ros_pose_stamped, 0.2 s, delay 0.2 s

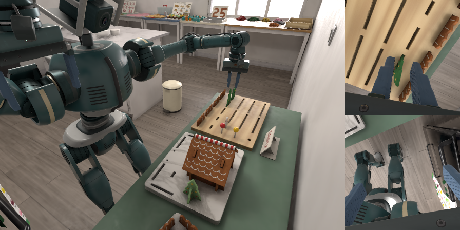R 270 -239 393, 0 0 -100, 0 -100 0, 110. L 367 495 166, 1 -1 -100, -93 -36 0, 24. Base. Camera 700 -355 573, -54 64 -55, 77 64 -1
right_pose: {position: {x: 0.2696, y: -0.2394, z: 0.3927}, orientation: {x: -1.000, y: 0.000, z: 0.000, w: 0.001}}
right_gripper: {position: 0.1100}
left_pose: {position: {x: 0.3669, y: 0.4946, z: 0.1661}, orientation: {x: 0.825, y: -0.565, z: 0.005, w: 0.002}}
left_gripper: {position: 0.0239}
base: {forward: 0.0000, left: 0.0000, turn_left: 0.000}

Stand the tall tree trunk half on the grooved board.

left_pose: {position: {x: 0.3409, y: 0.5892, z: 0.1498}, orientation: {x: 0.763, y: -0.647, z: 0.000, w: 0.001}}
